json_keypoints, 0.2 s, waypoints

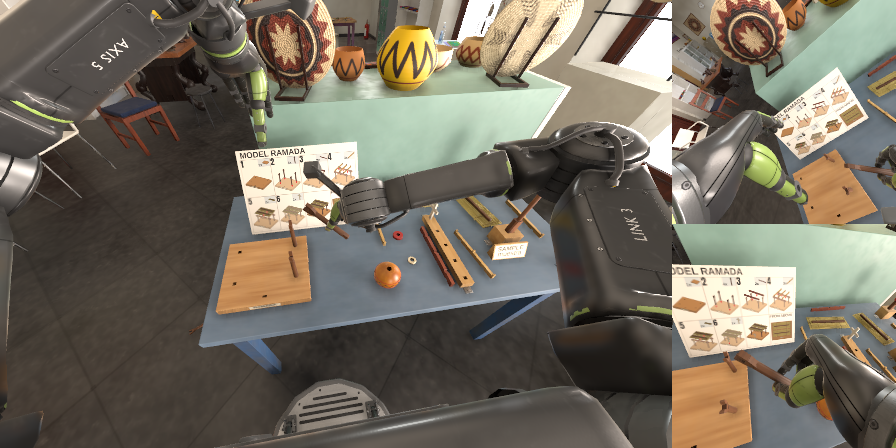R 474 -61 1008, 16 43 -89, 84 -53 -10, 4, tips 15 32 124, 16 57 126, 6 45 63, -10 42 56, -21 39 53. L 531 53 1237, 0 1 -100, -100 0 0, 96, tips 15 12 123, 21 -106 124, 4 -106 125, -13 -107 122, -28 -104 102. Base. Head -8 48. Camera 100 -21 1419, 67 -9 -74, -14 -99 -1
{"right": {"points": [454.8, -112.5, 1114.8, 464.1, -55.2, 1009.2, 483.9, -67.7, 1006.7], "thumb": [15.0, 32.3, 124.1], "index": [16.4, 56.8, 125.6], "middle": [6.4, 45.0, 63.0], "ring": [-9.9, 42.4, 56.1], "little": [-20.8, 39.2, 52.9]}, "left": {"points": [531.4, 52.3, 1356.5, 473.3, 53.3, 1236.6, 589.3, 53.2, 1236.4], "thumb": [15.1, 12.0, 123.1], "index": [21.1, -105.6, 124.2], "middle": [4.0, -106.2, 125.3], "ring": [-12.5, -106.9, 121.5], "little": [-28.1, -104.4, 102.2]}, "base": [0.0, 0.0, 0.000], "head": [-0.141, 0.832]}

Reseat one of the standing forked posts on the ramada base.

{"right": {"points": [456.6, -106.2, 1114.7, 467.4, -50.6, 1008.4, 484.1, -61.5, 1006.3], "thumb": [15.9, 45.5, 119.6], "index": [18.1, 45.4, 122.4], "middle": [6.3, 44.4, 63.5], "ring": [-10.1, 42.7, 55.4], "little": [-20.9, 40.3, 52.7]}, "left": {"points": [533.5, 60.0, 1355.2, 475.4, 60.1, 1235.3, 591.4, 60.1, 1235.2]}}
